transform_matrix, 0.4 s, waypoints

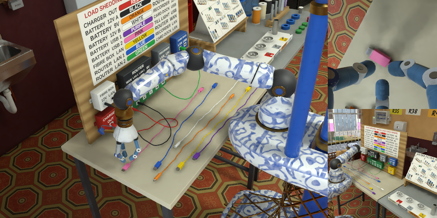R 464 461 50, -2 17 -98, 6 -98 -17, 19, tips 0 -18 146, 15 8 145, -14 8 145. Base. Camera -273 1089 975, 52 -61 -60, -80 -60 -8
matrix: 0.998 0.057 -0.020 0.464 0.059 -0.983 0.172 0.461 -0.010 -0.173 -0.985 0.050; gripper: 0.019; thumb: 0.000 -0.018 0.146; index: 0.015 0.008 0.145; middle: -0.014 0.008 0.145
base: 0.000 0.000 0.000

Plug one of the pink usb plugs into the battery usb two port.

matrix: 0.998 0.056 -0.027 0.466 0.060 -0.983 0.175 0.462 -0.017 -0.176 -0.984 0.041; gripper: 0.024; thumb: 0.000 -0.020 0.146; index: 0.018 0.010 0.146; middle: -0.018 0.010 0.146
